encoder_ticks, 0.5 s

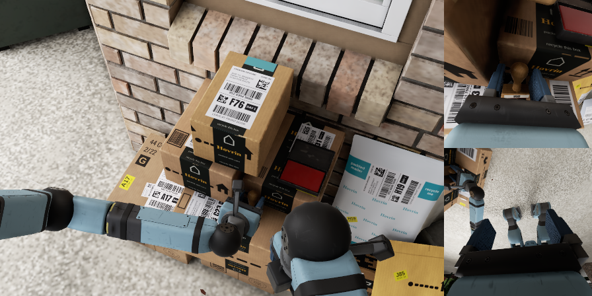R joints 98 14 -85 90 -82 97 -102, 563 19 1001, 0 0 -100, 0 -100 0, 94. L joints 19 26 -37 86 148 76 86, 646 369 586, 64 63 -44, 70 -71 0, 46. Torso joints 145. Camera 395 -155 1674, 18 54 -82, 94 -35 -2
3165,2202,1084,3075,1116,3153,883,94,2262,2340,1623,3023,3729,2908,3031,46,145

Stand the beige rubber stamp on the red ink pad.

3165,2202,1084,3075,1116,3153,883,94,2268,2340,1626,3003,3725,2892,3036,46,145
